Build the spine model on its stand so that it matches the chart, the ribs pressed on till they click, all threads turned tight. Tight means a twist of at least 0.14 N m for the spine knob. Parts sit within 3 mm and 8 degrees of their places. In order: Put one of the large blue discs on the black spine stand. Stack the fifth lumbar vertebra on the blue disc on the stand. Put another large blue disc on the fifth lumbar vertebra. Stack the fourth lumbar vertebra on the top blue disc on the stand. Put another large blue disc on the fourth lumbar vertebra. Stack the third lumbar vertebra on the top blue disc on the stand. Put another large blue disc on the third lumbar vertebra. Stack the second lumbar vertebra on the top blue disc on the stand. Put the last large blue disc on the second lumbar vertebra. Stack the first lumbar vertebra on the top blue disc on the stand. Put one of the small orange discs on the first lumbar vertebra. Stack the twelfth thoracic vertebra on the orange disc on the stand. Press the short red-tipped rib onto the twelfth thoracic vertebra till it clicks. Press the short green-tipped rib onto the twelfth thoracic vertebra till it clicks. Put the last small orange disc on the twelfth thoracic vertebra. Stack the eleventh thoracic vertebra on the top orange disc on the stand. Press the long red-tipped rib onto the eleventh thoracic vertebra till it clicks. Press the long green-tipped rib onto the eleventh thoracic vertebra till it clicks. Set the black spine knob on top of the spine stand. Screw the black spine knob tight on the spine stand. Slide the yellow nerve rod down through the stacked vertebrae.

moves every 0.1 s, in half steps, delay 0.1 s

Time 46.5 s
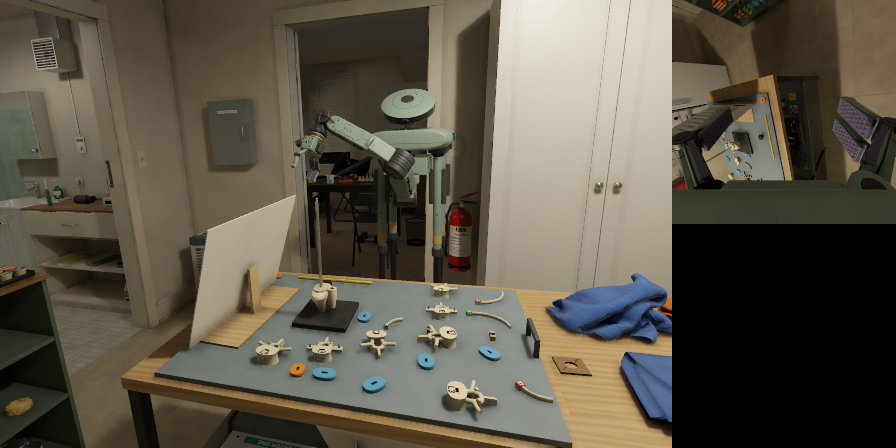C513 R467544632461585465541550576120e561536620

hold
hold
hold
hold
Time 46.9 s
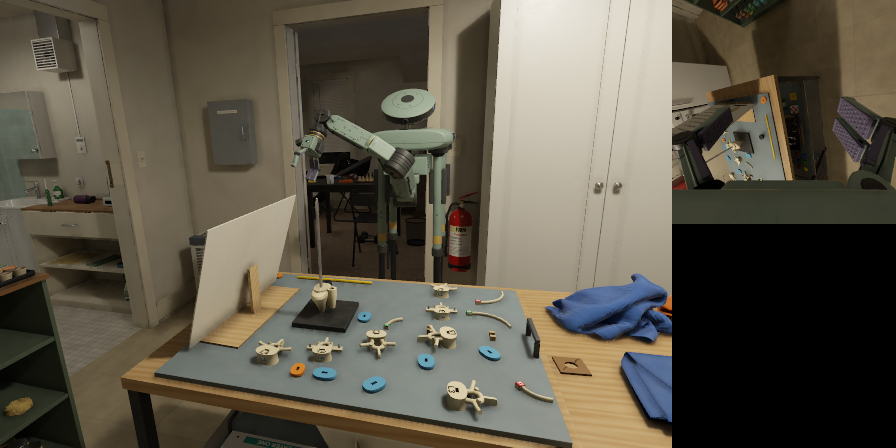C513 R467543632461585464541550576120e561536620

hold
hold
hold
hold
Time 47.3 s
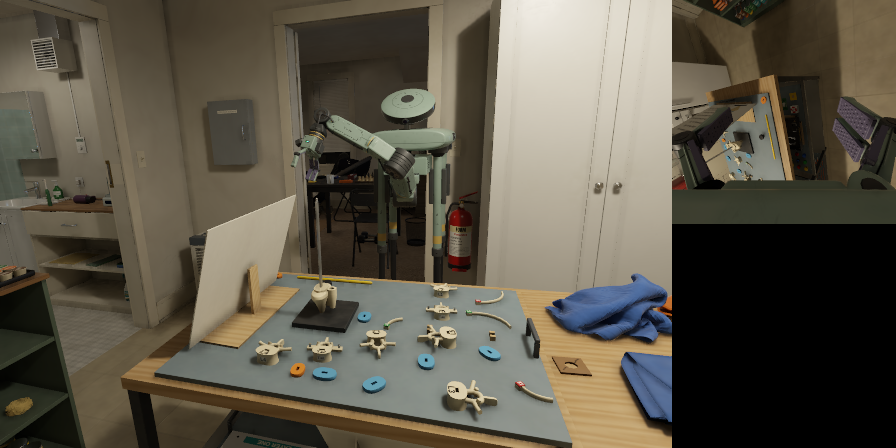C513 R467543632461585464541550576120e561536619

hold
B495500500
B483500500
B467500500
B453500500
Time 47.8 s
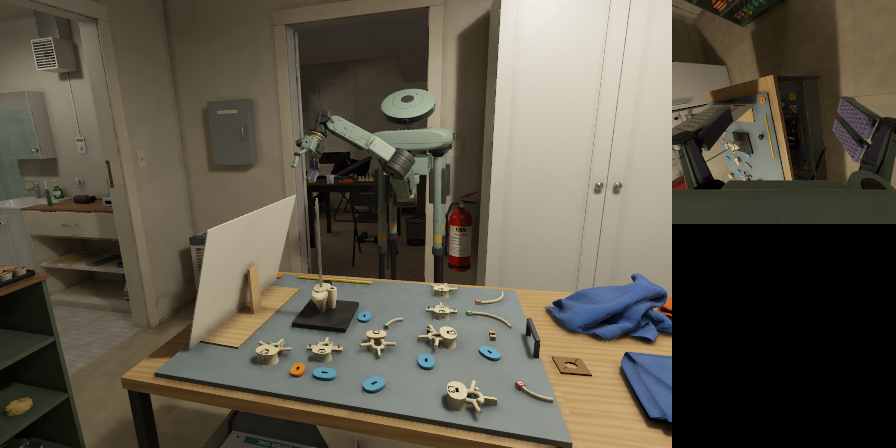C513 R468544634461585465541550576120e562536622

B446500500
B447499500
B456499500
B472500500
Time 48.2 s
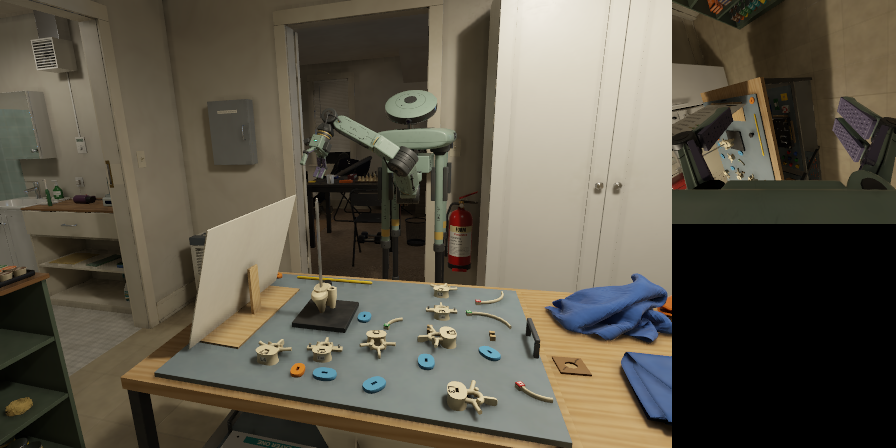C513 R476543656461585464541551576120e570536645

hold
hold
hold
hold
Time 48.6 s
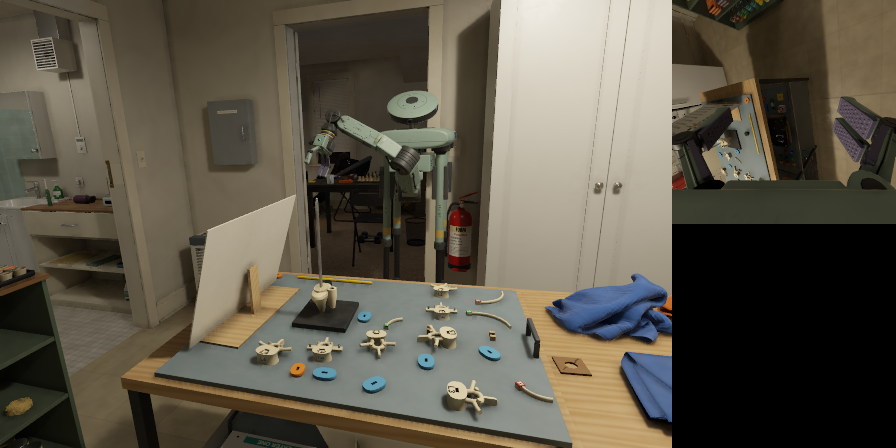C513 R477543660461585464541550576120e572536647

hold
hold
hold
hold
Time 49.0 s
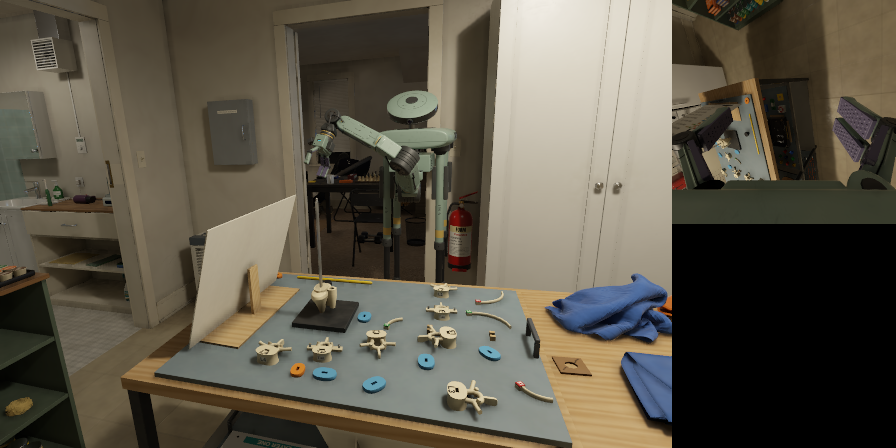C513 R477543660461585464541550576120e571536647

hold
hold
hold
B505500500
B517500500
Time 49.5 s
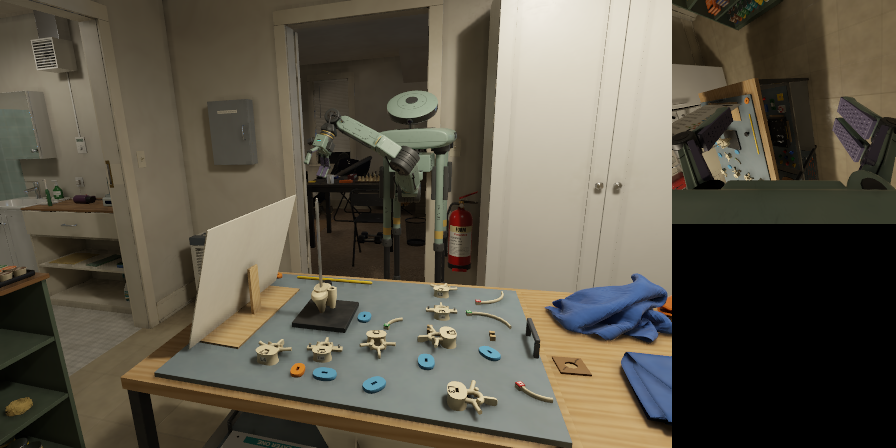C513 R477543660461585464541551576120e571536647

B533499500
B546499500
B554499500
B552499500
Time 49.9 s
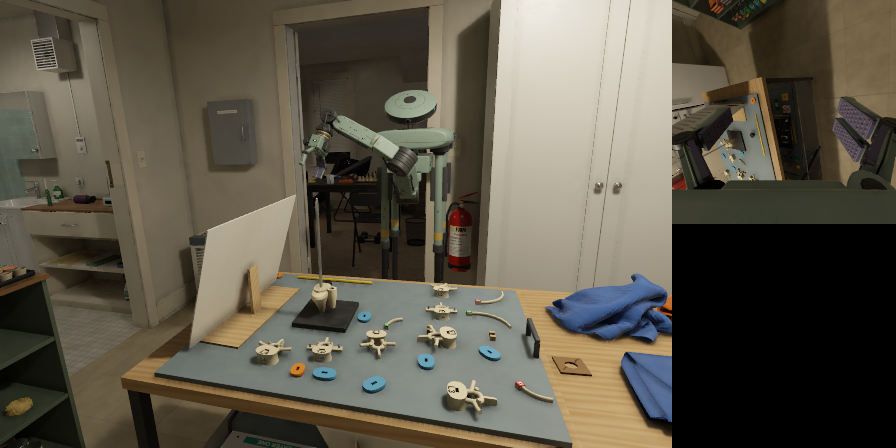C513 R472543647461585464541551576120e567536637

B543499500
B528500500
hold
hold
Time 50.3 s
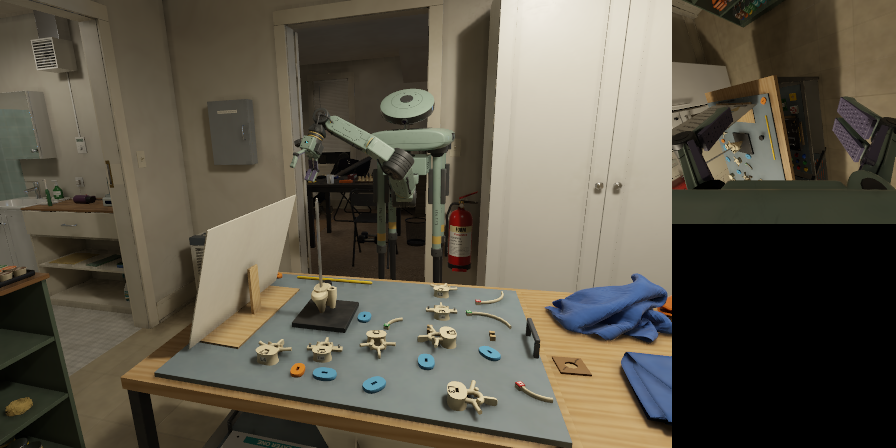C513 R466544632461585465541550576120e560536620

hold
hold
hold
hold
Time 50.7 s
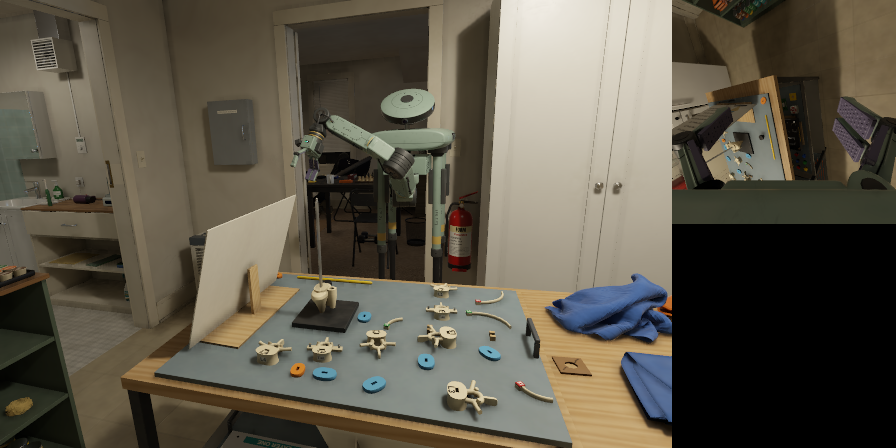C513 R467543633461585464541550576120e561536620

hold
hold
hold
hold
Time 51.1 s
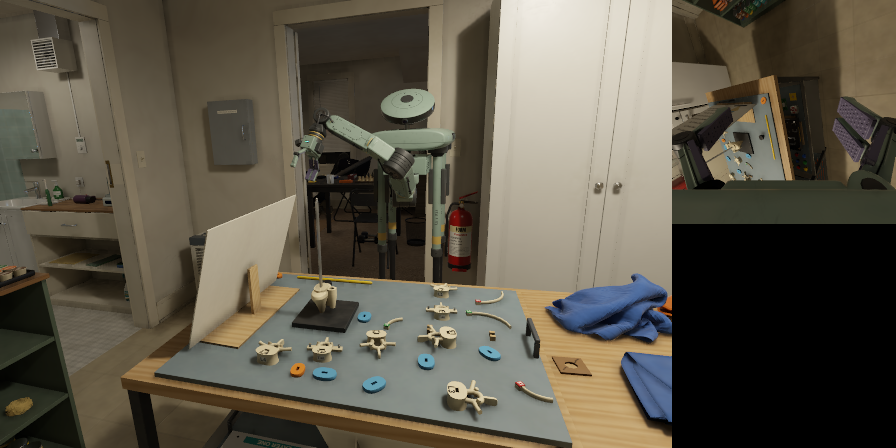C513 R467543633461585464541550576120e561536620

hold
B495500500
B484500500
B467500500
B453500500
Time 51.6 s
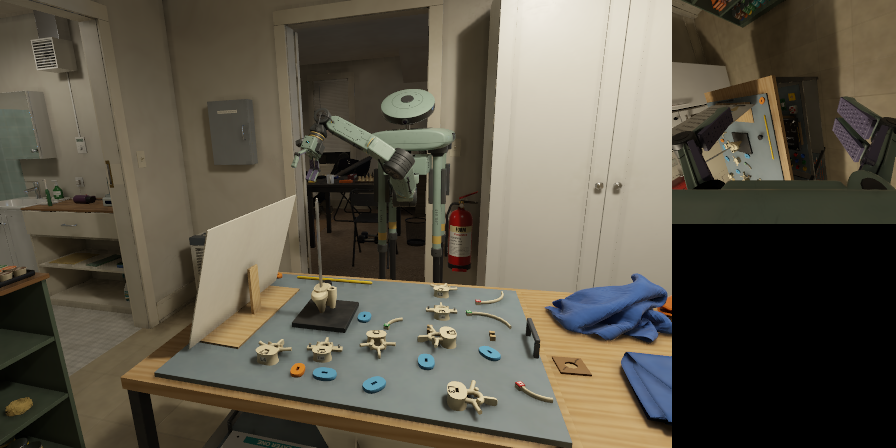C513 R468544638461585465541550576120e563536626

B447500500
B449500500
B457500500
B472500500
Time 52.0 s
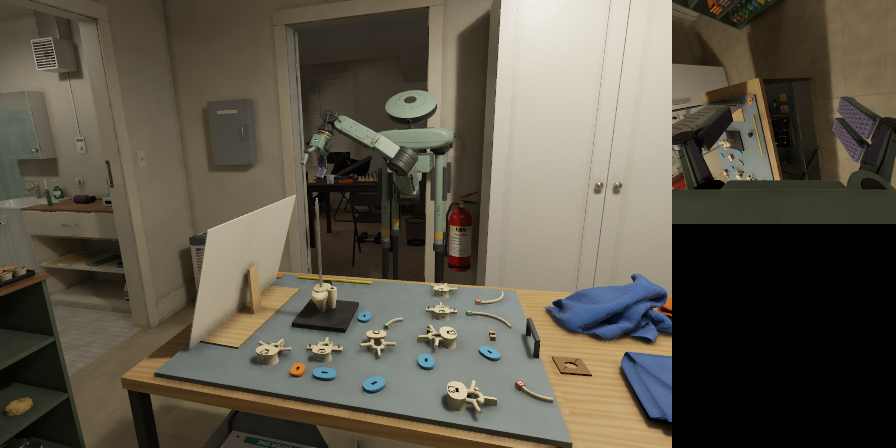C513 R475543656461585464541551576120e569536641

hold
hold
hold
hold
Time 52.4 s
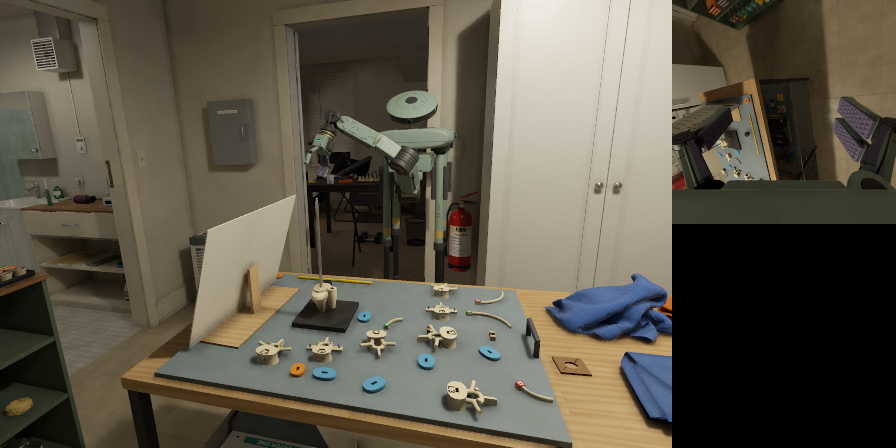C513 R477544660461585464541550576120e571536647

hold
hold
hold
hold
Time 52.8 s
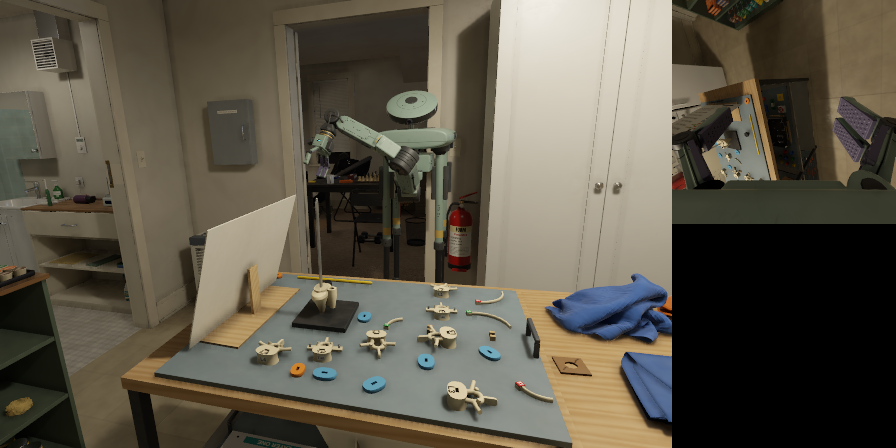C513 R477543660461585464541550576120e571536647

hold
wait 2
B505500500
B517500500
B533499500
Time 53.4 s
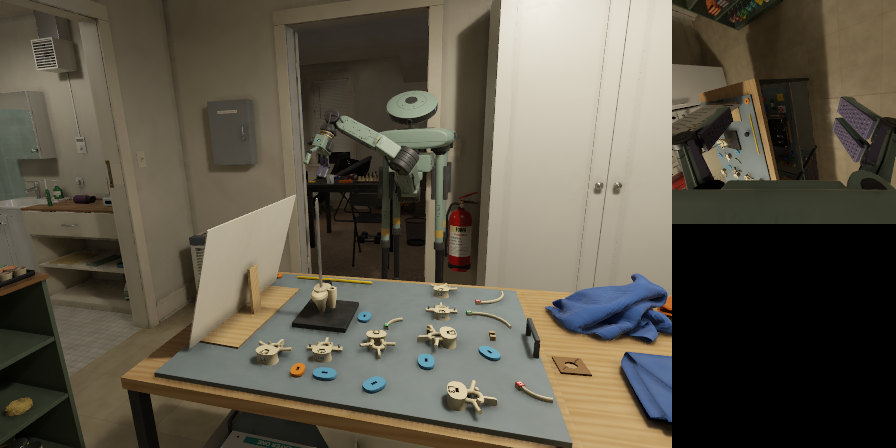C513 R477543660461585464541551576120e571536647

B546499500
B554499500
B552499500
B543499500
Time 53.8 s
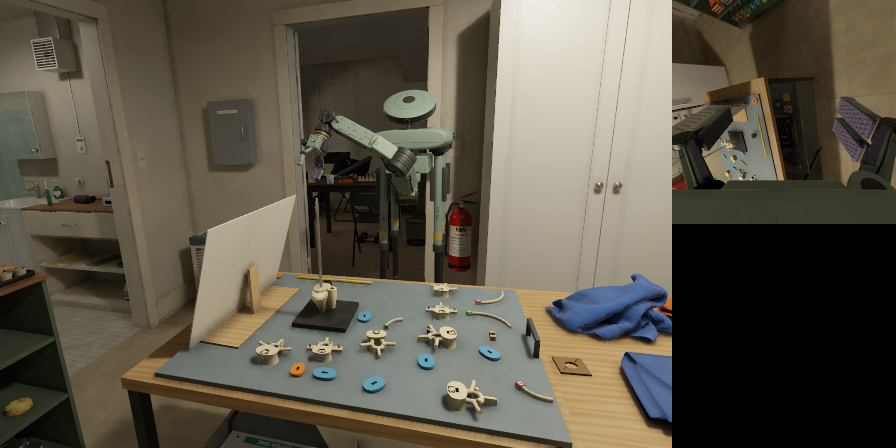C513 R470543644461585464541551576120e565536631

B527500500
B511500500
hold
hold
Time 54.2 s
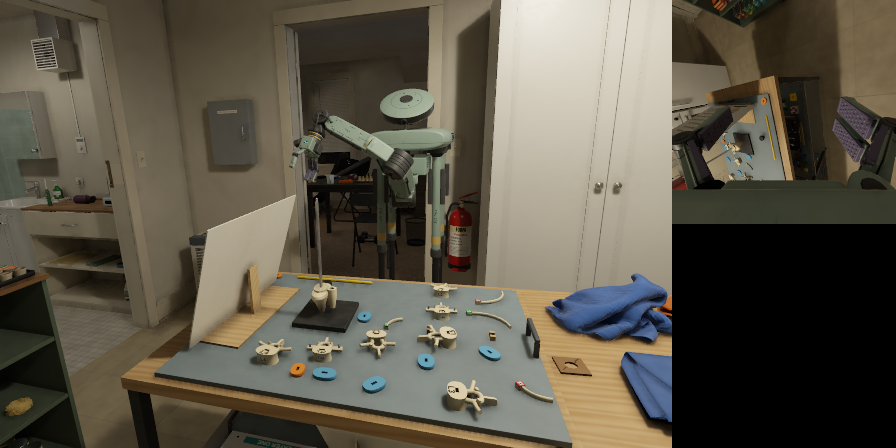C513 R466543632461585465541550576120e560536620

hold
hold
hold
hold
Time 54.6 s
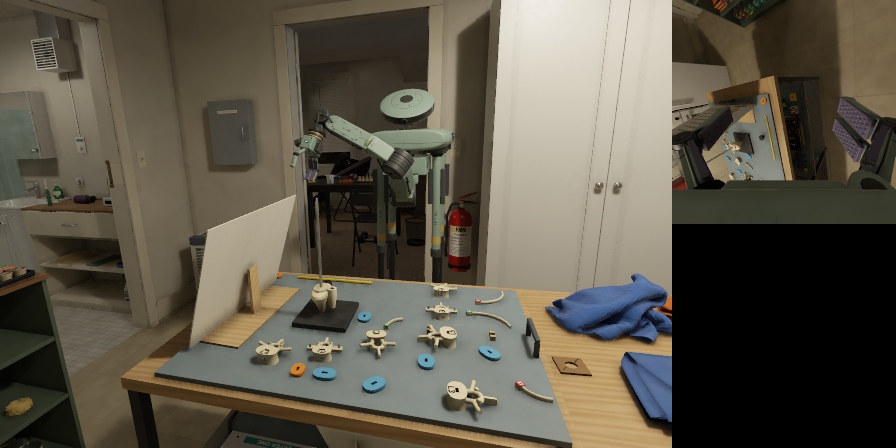C513 R466543633461585464541550576120e560536620

hold
hold
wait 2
B495500500
B483500500
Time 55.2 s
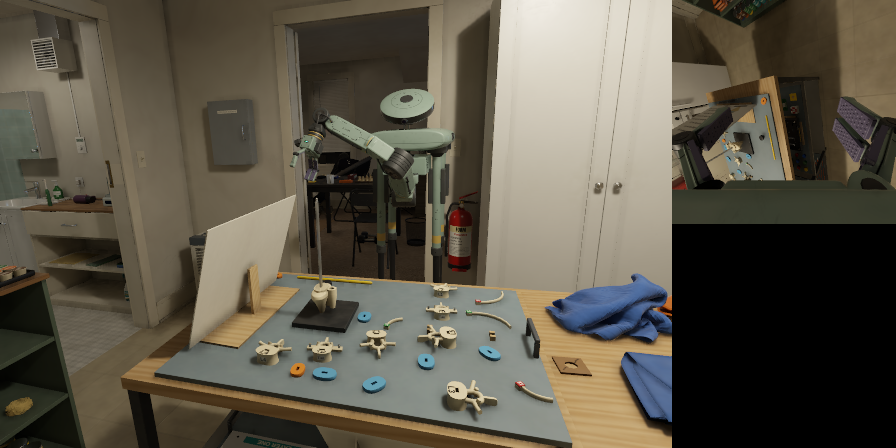C513 R466543633461585464541550576120e560536620

B467500500
B454500500
B446500500
B447500500
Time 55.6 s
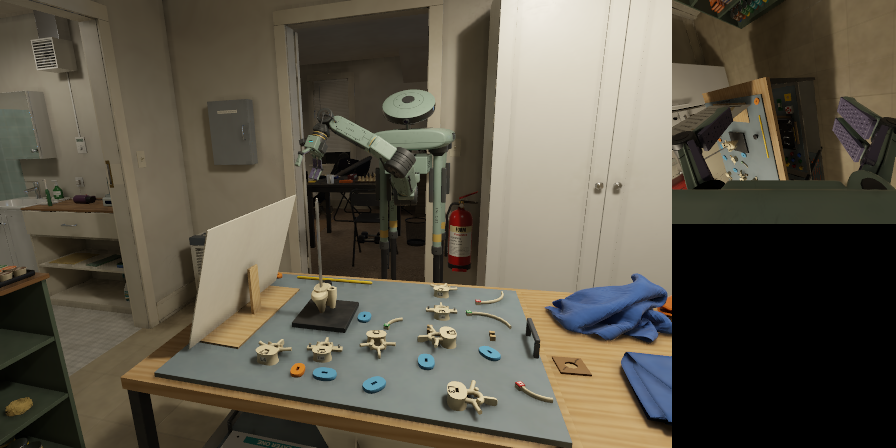C513 R472543649461585464541550576120e566536636

B456500500
B471500500
B488500500
hold
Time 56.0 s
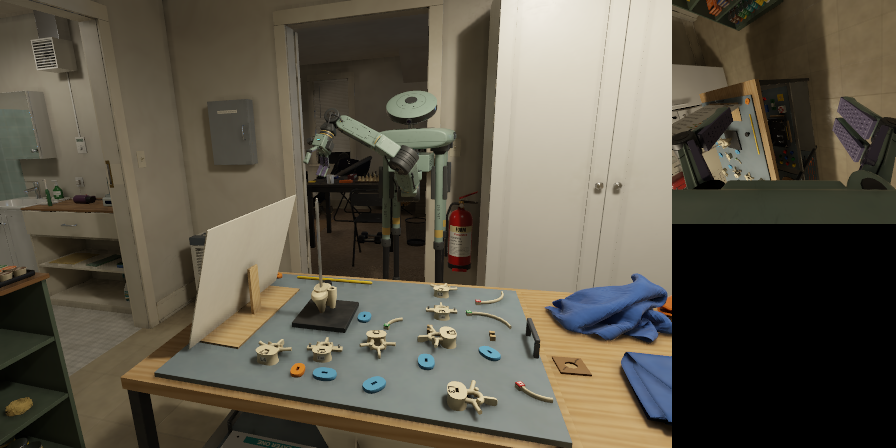C513 R477543662461585464541551576120e571536648

hold
hold
hold
hold
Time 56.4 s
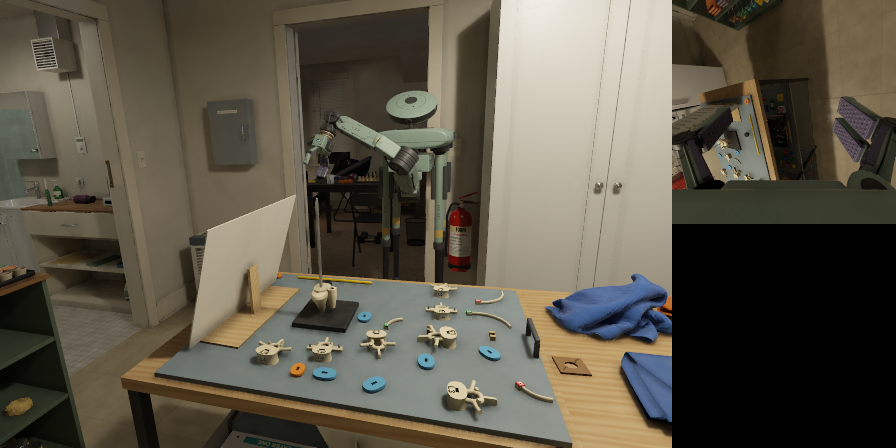C513 R477543661461585464541550576120e571536648

hold
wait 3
B501500500
B510500500
B525500500
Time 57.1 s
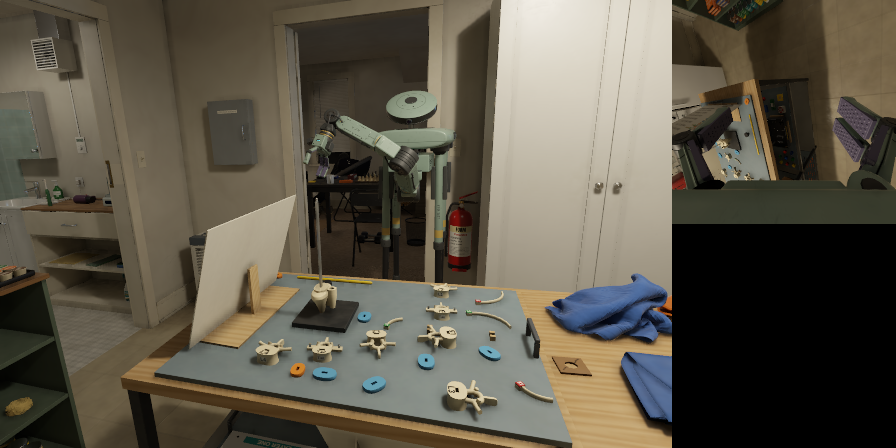C513 R476543660461585464541551576120e570536647

B541500500
B551499501
B554499501
B550499501
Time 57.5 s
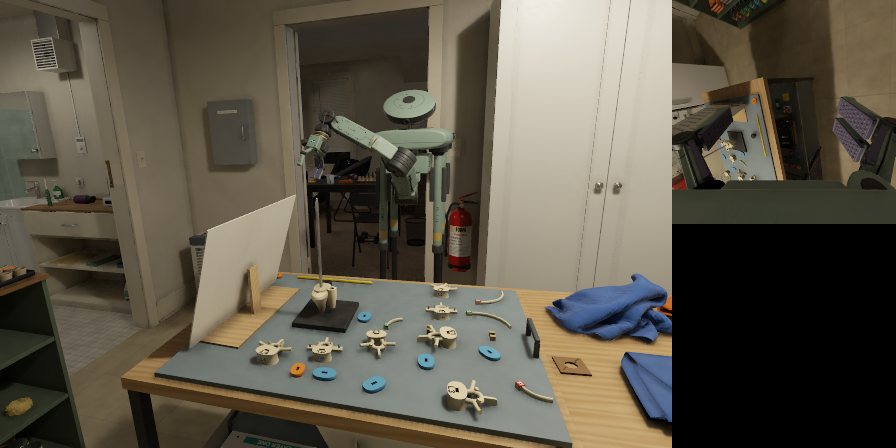C513 R469543642461585464541551576120e564536629

B537500500
B520500500
hold
hold
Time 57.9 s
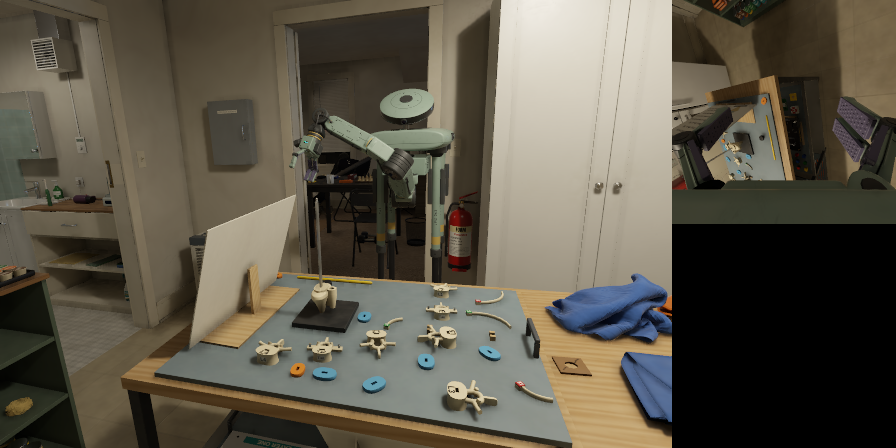C513 R466544631461585465541550576120e560536619

hold
hold
hold
hold
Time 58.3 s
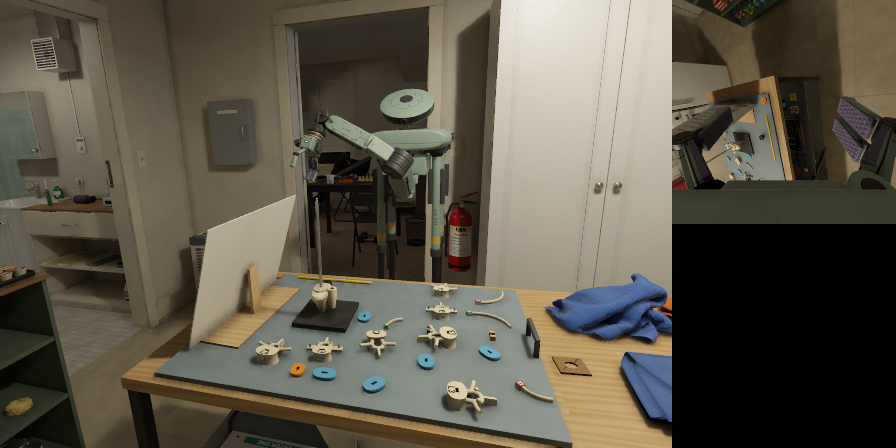C513 R466543633461585464541550576120e560536620

hold
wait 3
B495500500
B484500500
B468500500
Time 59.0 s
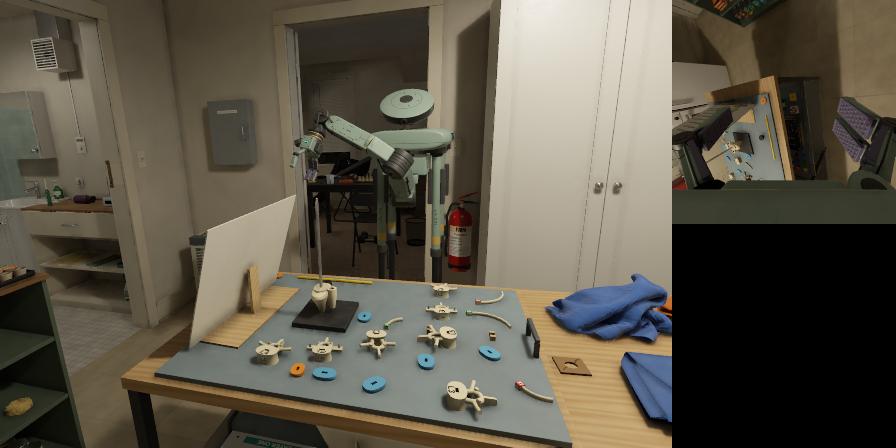C513 R466544634461585465541550576120e561536622

B454500500
B446500499
B448500499
B456499500
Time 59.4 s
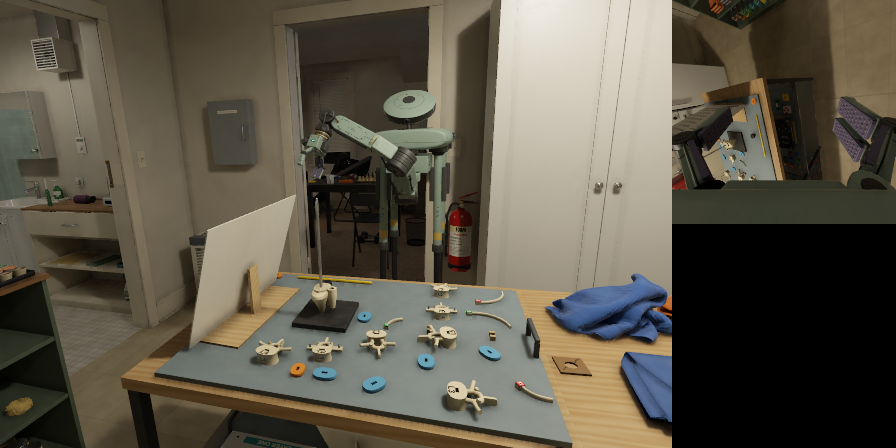C513 R474543654461585464541551576120e568536641

B471499500
hold
hold
hold
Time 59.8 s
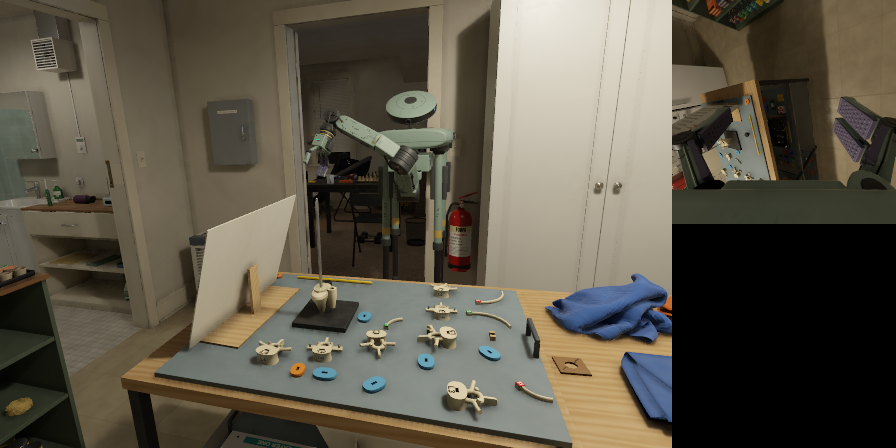C513 R476543661461585464541551576120e570536648

hold
hold
hold
hold
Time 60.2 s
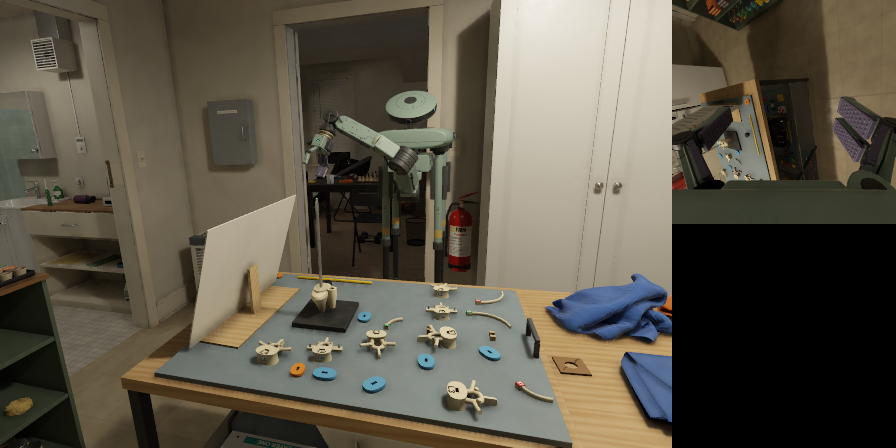C513 R476543661461585464541551576120e570536648

hold
hold
hold
hold
B505500500
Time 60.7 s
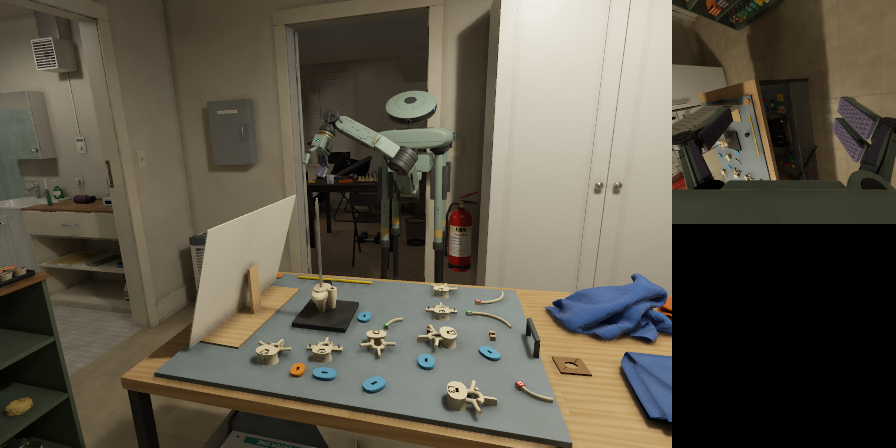C513 R476543661461585464541550576120e570536648

B517500500
B533500500
B546500500
B554499500
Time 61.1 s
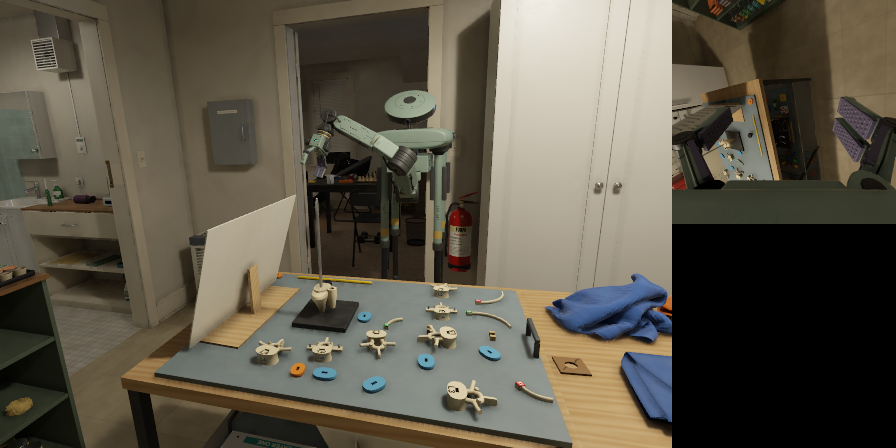C513 R473543653461585464541551576120e568536642

B553499500
B543500500
B527500500
B510500500
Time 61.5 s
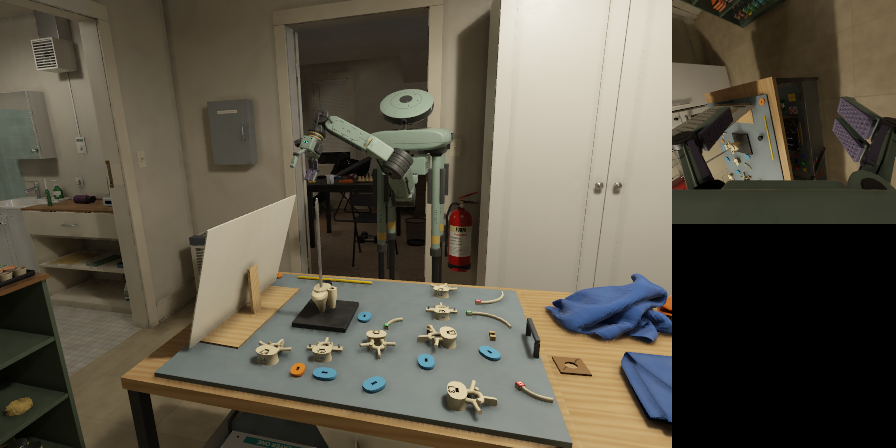C513 R465544632461585465541550576120e559536620

hold
hold
hold
hold
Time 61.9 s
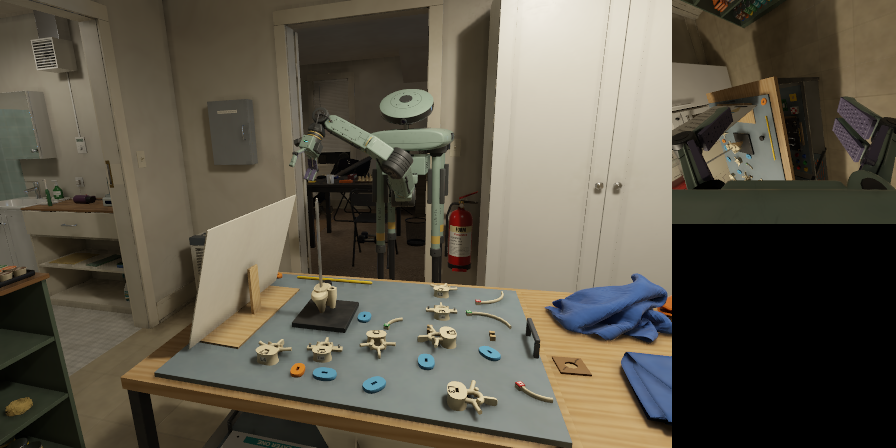C513 R465543634461585464541551576120e559536620

hold
hold
hold
hold
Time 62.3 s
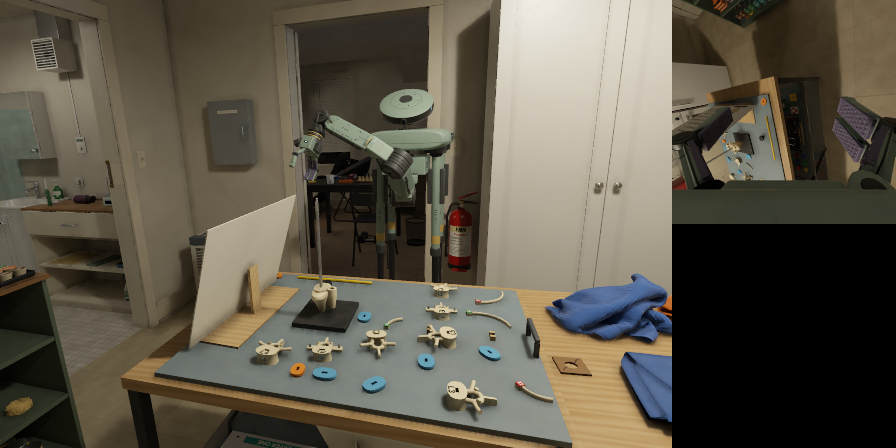C513 R465543633461585464541550576120e559536620

hold
B499500500
B490500500
B475500500
B459500500
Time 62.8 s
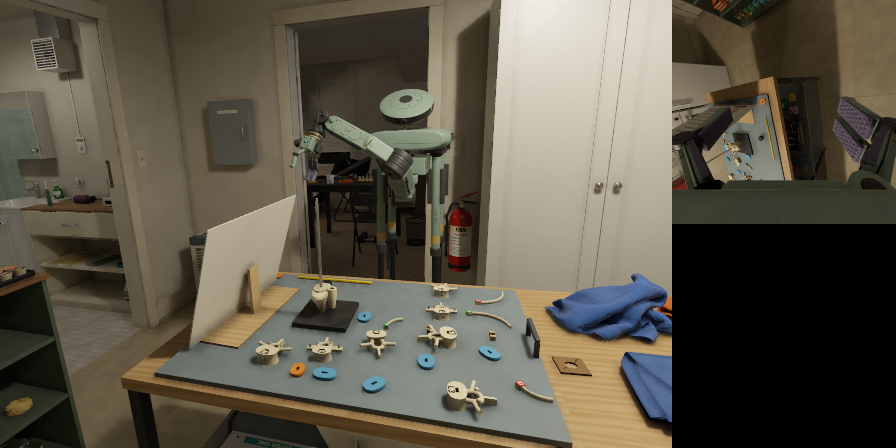C513 R466544636461585465541550576120e561536624

B449500500
B446500500
B452500500
B463500500
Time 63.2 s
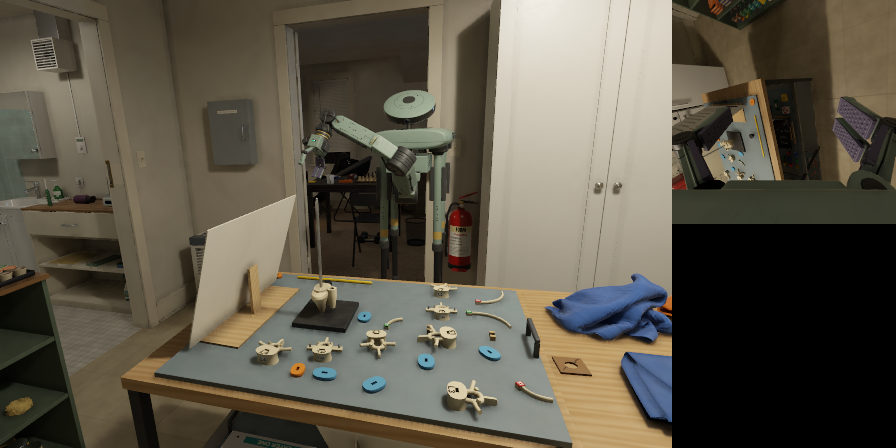C513 R473543654461585464541551576120e566536639

B480500500
hold
hold
hold
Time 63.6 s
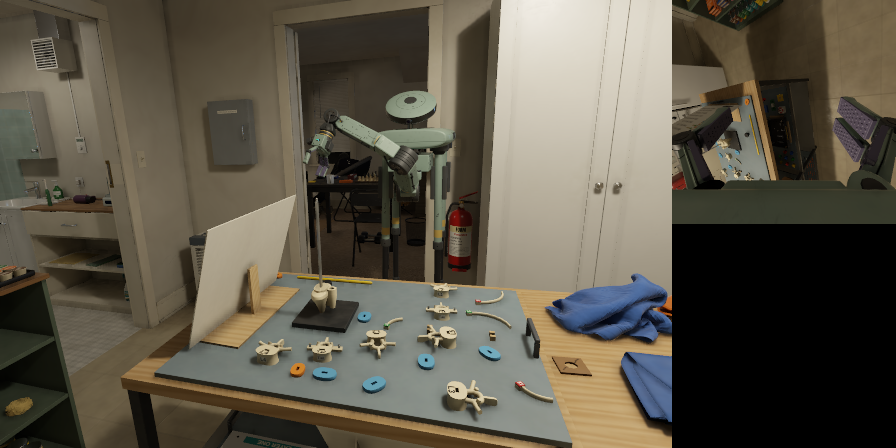C513 R476543661461585464541551576120e570536648

hold
hold
hold
hold
hold
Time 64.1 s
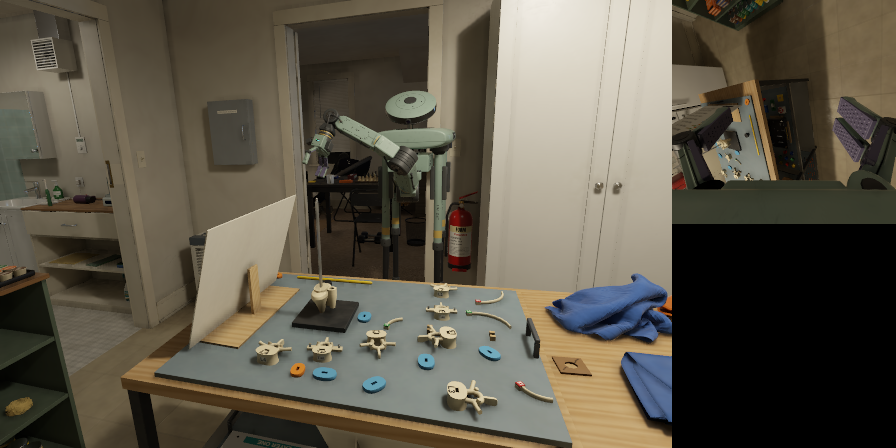C513 R476543661461585464541550576120e570536648

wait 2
B502500500
B510500500
B524500500
B540500500
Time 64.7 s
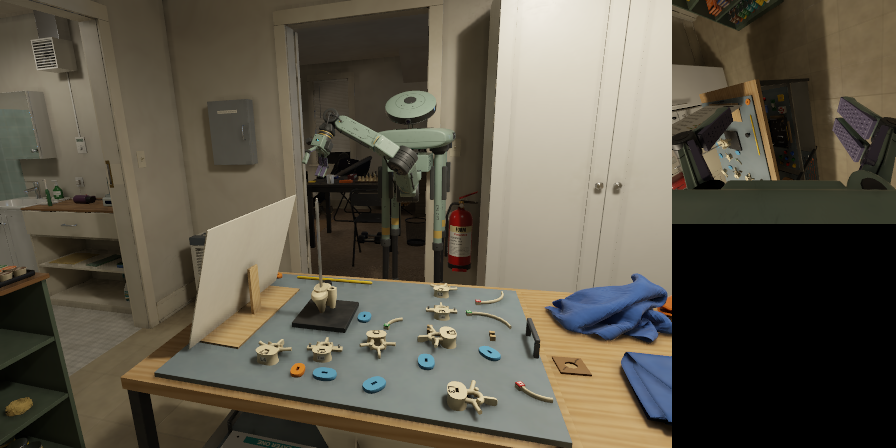C513 R475543658461585464541551576120e569536645

B552500500
B554500500
B548500500
B538500500
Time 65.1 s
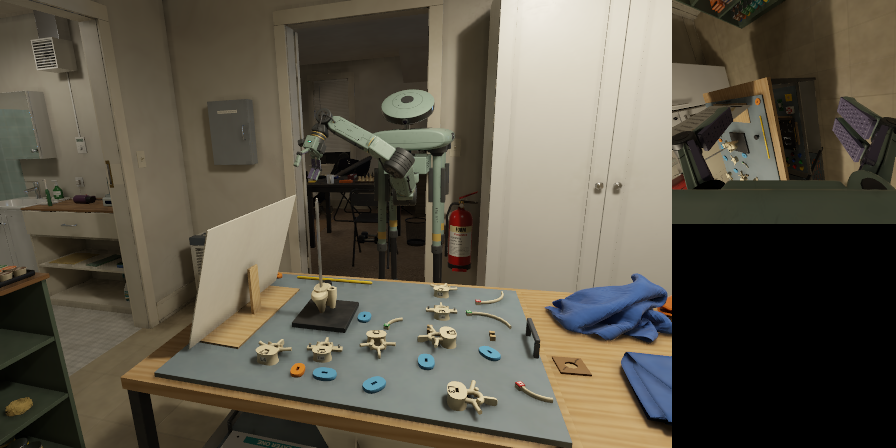C513 R467543637461585464541550576120e561536625

B521500500
hold
hold
hold
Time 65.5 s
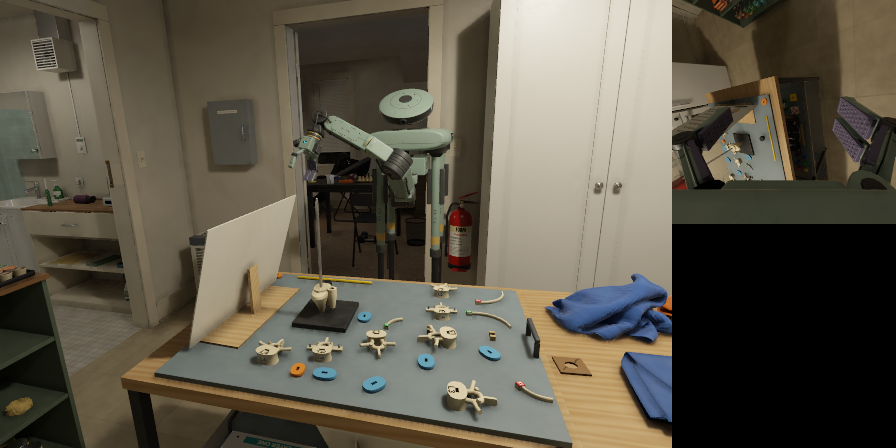C513 R465543633461585464541550576120e559536620

hold
hold
hold
hold
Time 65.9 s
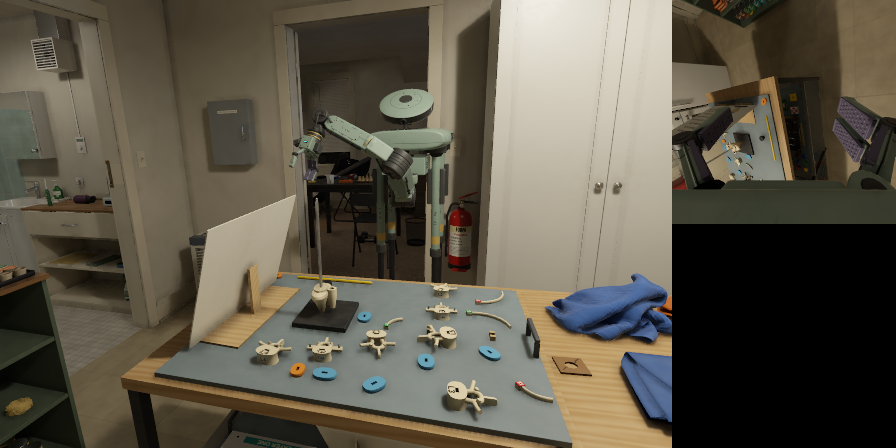C513 R465543633461585464541551576120e559536620

hold
hold
hold
B499500500
B490500500
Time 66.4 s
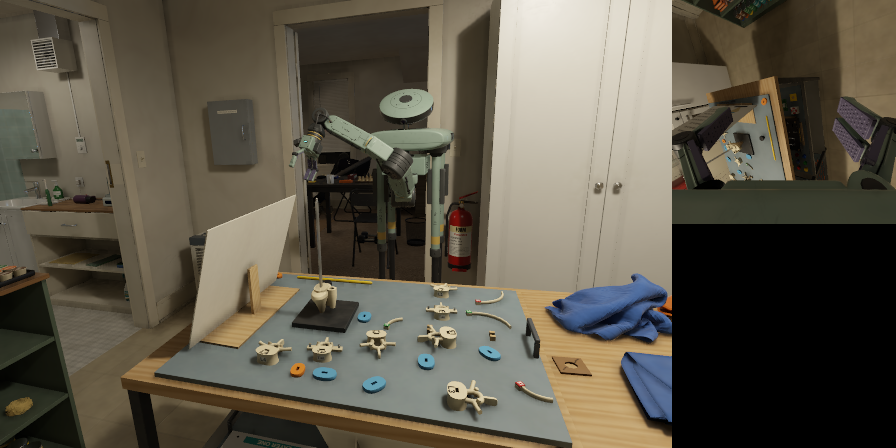C513 R465543633461585464541550576120e559536620

B476500500
B460500500
B449500500
B445501500
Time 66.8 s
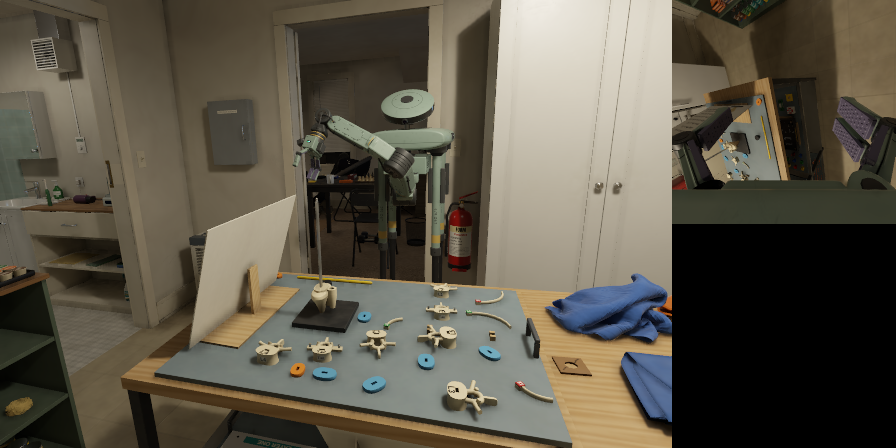C513 R469543643461585465541550576120e562536628

B451501500
B463500500
B479500500
hold
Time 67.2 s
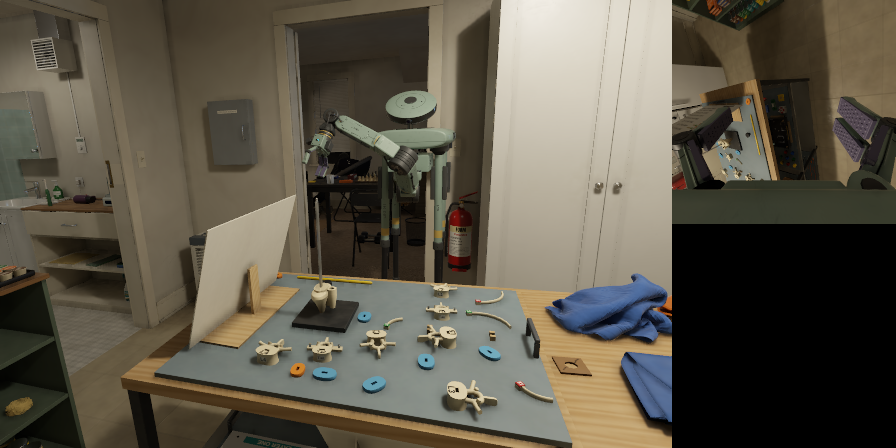C513 R476543662461585464541551576120e570536648

hold
hold
hold
hold
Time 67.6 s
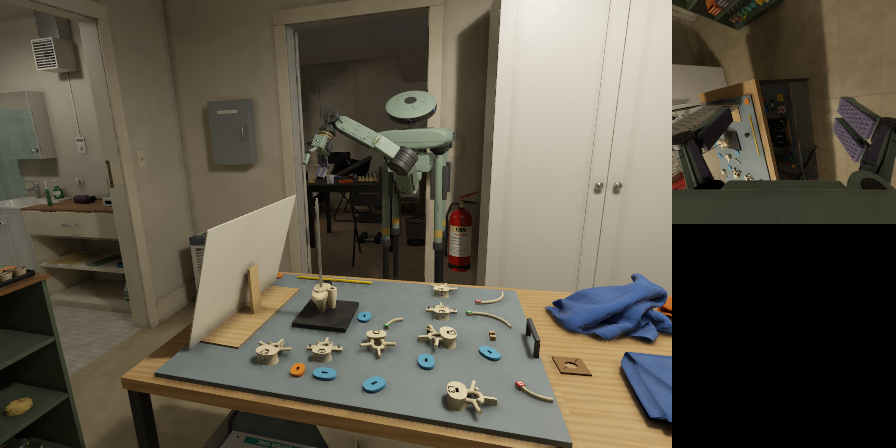C513 R476543661461585464541550576120e570536648

hold
hold
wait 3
B501500500
B510500500
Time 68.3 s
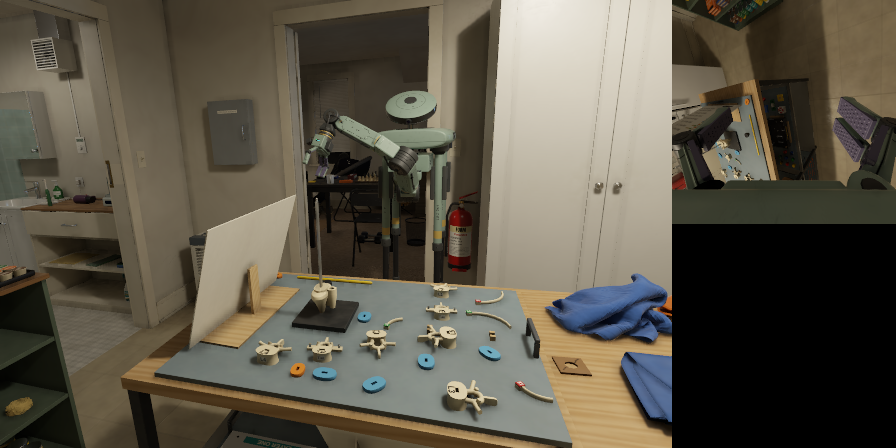C513 R476543661461585464541550576120e570536648

B524499500
B540499500
B550499500
B554499500
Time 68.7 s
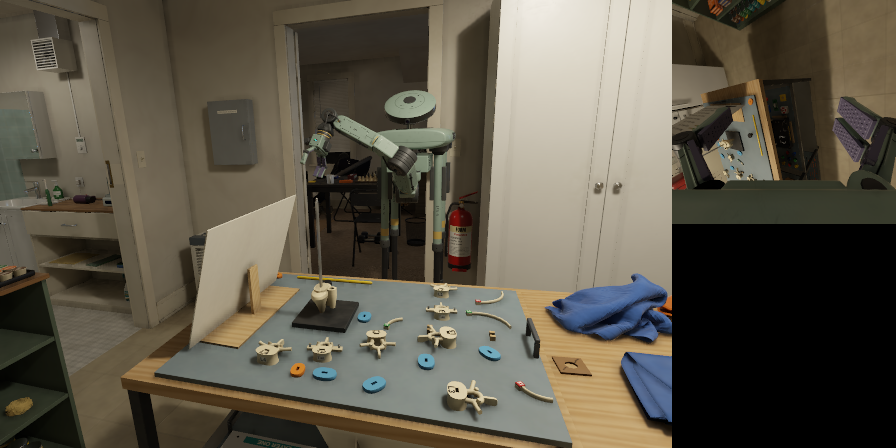C513 R472543651461585464541551576120e565536635

B548498500
B537499500
B520499500
hold
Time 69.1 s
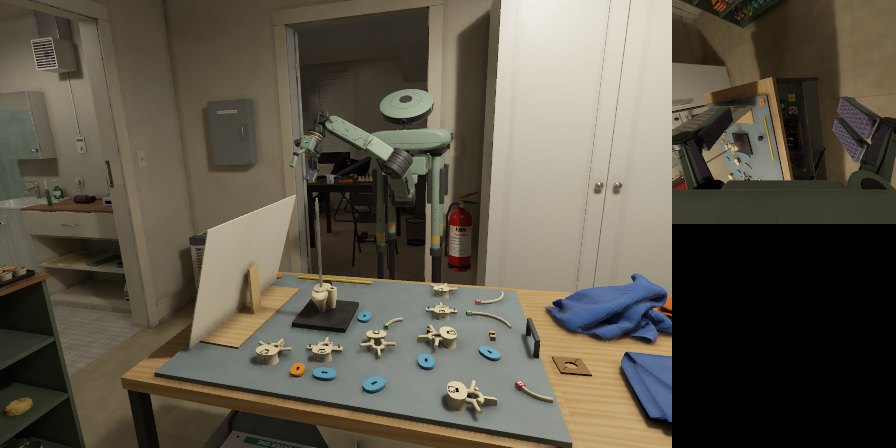C513 R464544633461585465541550576120e559536620

hold
hold
hold
hold
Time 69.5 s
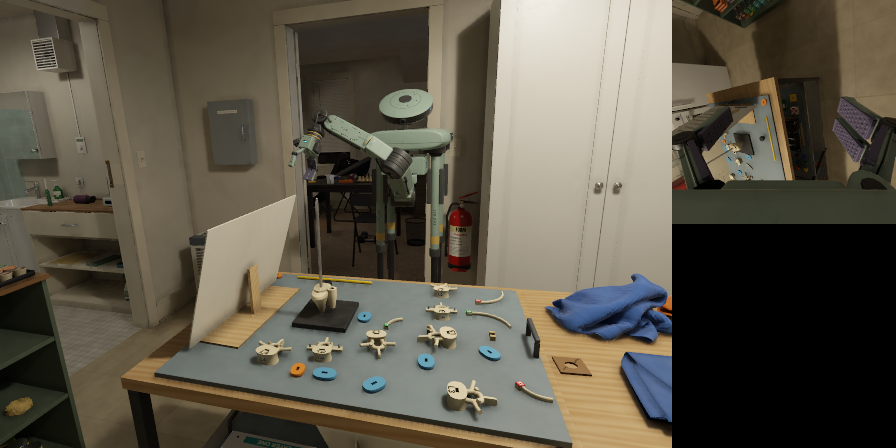C513 R465543634461585464541551576120e559536620

hold
hold
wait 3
B498500500
B490500500
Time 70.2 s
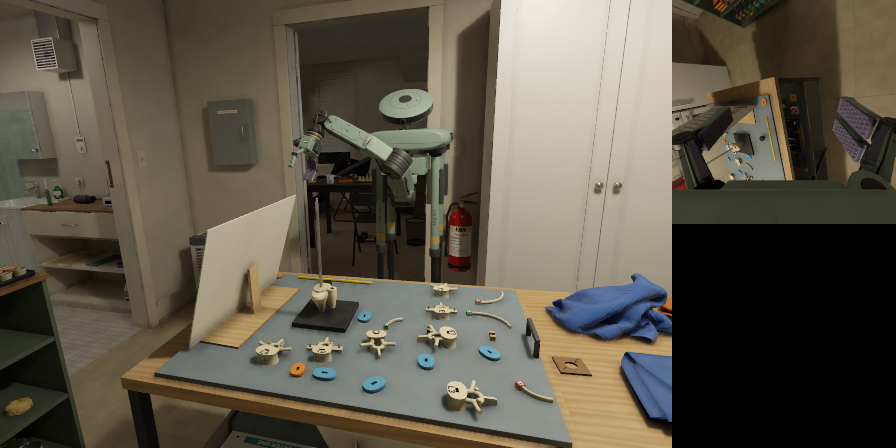C513 R465543633461585464541550576120e559536621

B476500500
B460500500
B449500500
B446500500
